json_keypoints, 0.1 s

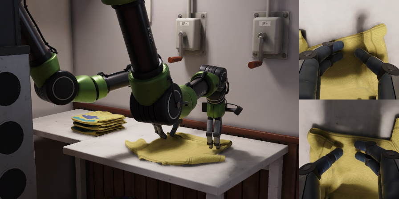R 641 -118 29, 0 0 -100, -95 -33 0, 20, tips 0 -19 145, 12 18 146, -12 18 146. L 641 78 29, -1 0 -100, 93 -36 -1, 19, tips 0 19 145, 12 -17 147, -12 -18 147. Base. Camera -561 -830 431, 76 62 -18, 63 -77 -1
{"right": {"points": [641.4, -118.4, 148.6, 659.9, -112.0, 28.5, 622.4, -125.0, 28.6], "thumb": [0.0, -19.2, 145.3], "index": [11.5, 17.6, 146.4], "middle": [-11.5, 17.5, 146.3]}, "left": {"points": [641.8, 77.9, 148.7, 659.4, 71.1, 28.6, 622.9, 85.1, 28.8], "thumb": [0.0, 18.6, 145.2], "index": [11.5, -17.5, 146.7], "middle": [-11.5, -17.7, 146.6]}, "base": [0.0, 0.0, 0.000]}

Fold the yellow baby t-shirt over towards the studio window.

{"right": {"points": [641.5, -119.1, 146.7, 660.1, -112.7, 26.7, 622.6, -125.7, 26.7], "thumb": [0.0, -18.7, 145.4], "index": [11.5, 18.0, 146.5], "middle": [-11.5, 17.9, 146.4]}, "left": {"points": [642.1, 78.6, 146.9, 660.0, 71.7, 26.8, 623.0, 85.8, 27.0], "thumb": [0.0, 18.9, 145.2], "index": [11.5, -17.8, 146.8], "middle": [-11.5, -18.0, 146.7]}}
